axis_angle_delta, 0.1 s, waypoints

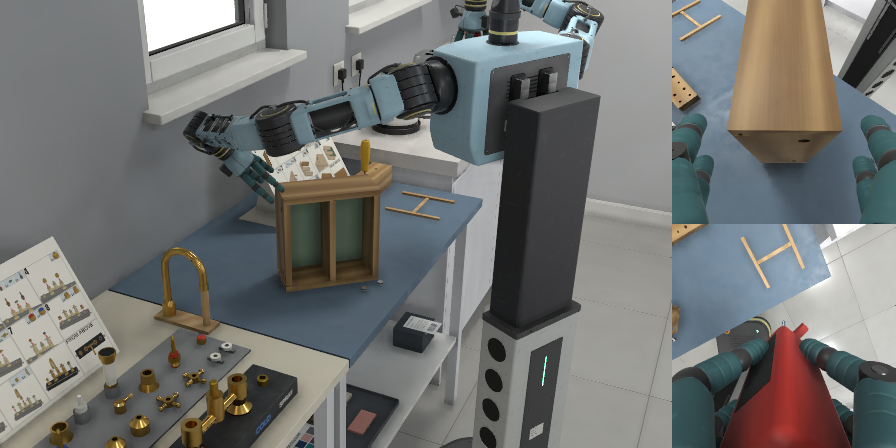R 475 -330 1322, 0 0 -100, 2 -100 0, 21, tips 19 -18 130, 19 19 130, -19 16 130, -19 -16 130. L 469 344 1104, -25 -67 -70, -94 34 0, 112, tips 19 66 131, 19 -66 131, -19 -66 131, -19 66 131. Base. Camera -1127 1263 1869, 74 -52 -43, -58 -82 0

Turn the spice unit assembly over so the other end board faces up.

right position: -0.1 0.0 0.2; rotation: -0.64 -0.77 0.02 0.1; gripper: 0.7; thumb: -0.2 2.6 -1.2; index: 0.4 -3.9 -2.3; middle: 0.4 -3.9 -2.8; ring: 0.4 3.9 -2.7
left position: -0.9 -2.3 -2.4; index: 0.0 0.0 0.0; middle: 0.0 0.0 0.0; ring: 0.0 0.1 0.0
base: 0.0 0.0 0.0
